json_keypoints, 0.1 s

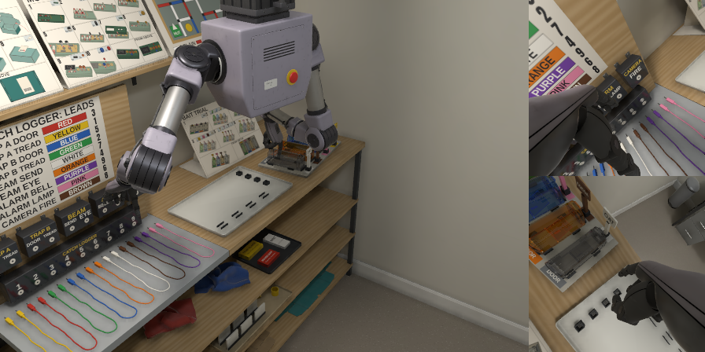R 316 -305 164, 55 28 -79, -70 -36 -61, 11, tips 19 54 114, 27 119 117, 5 41 64, -11 38 59, -27 37 55. L 246 377 204, 0 0 -100, -100 0 0, 96, tips 15 12 123, 26 -105 124, 5 -106 125, -16 -106 122, -40 -102 103. Base. Camera -1062 965 1060, 64 -59 -49, -69 -73 -2
{"right": {"points": [250.2, -338.2, 258.4, 326.5, -299.4, 173.0, 304.8, -310.6, 154.1], "thumb": [18.8, 54.0, 114.2], "index": [27.4, 119.3, 117.5], "middle": [5.0, 40.5, 64.4], "ring": [-11.2, 37.7, 58.8], "little": [-26.9, 36.6, 54.5]}, "left": {"points": [245.6, 376.7, 324.1, 187.6, 376.7, 204.0, 303.6, 376.7, 204.1], "thumb": [15.0, 12.0, 123.1], "index": [25.9, -105.4, 124.4], "middle": [5.0, -106.2, 125.3], "ring": [-16.1, -106.3, 121.7], "little": [-39.7, -102.0, 103.2]}, "base": [0.0, 0.0, 0.000]}

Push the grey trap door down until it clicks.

{"right": {"points": [250.2, -338.2, 258.5, 322.7, -301.4, 169.7, 308.6, -308.7, 157.4], "thumb": [24.8, 81.0, 90.2], "index": [28.4, 130.3, 109.5], "middle": [5.0, 40.3, 65.0], "ring": [-11.3, 37.8, 59.0], "little": [-27.0, 36.6, 54.5]}, "left": {"points": [245.6, 376.8, 324.1, 187.6, 376.8, 204.1, 303.6, 376.8, 204.1]}}
